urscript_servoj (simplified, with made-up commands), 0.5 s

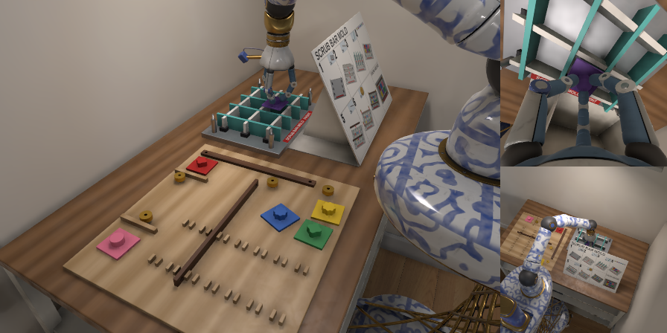R joints -5 58 -45 83 46 57 38, 566 -210 89, 2 0 -100, 0 -100 0, 20, tips 0 -17 146, 16 9 146, -16 9 146. Torso joints 575. Base. Camera 170 639 522, 40 -70 -59, -87 -48 -2
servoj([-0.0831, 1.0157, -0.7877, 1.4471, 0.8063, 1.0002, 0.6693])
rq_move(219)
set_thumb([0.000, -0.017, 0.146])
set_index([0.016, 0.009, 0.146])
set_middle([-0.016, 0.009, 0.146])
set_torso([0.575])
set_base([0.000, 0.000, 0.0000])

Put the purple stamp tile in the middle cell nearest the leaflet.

servoj([-0.0788, 1.0350, -0.7798, 1.4318, 0.7987, 1.0089, 0.6651])
rq_move(245)
set_thumb([0.000, -0.004, 0.139])
set_index([0.000, 0.001, 0.137])
set_middle([0.002, -0.002, 0.136])
set_base([0.000, 0.000, 0.0002])
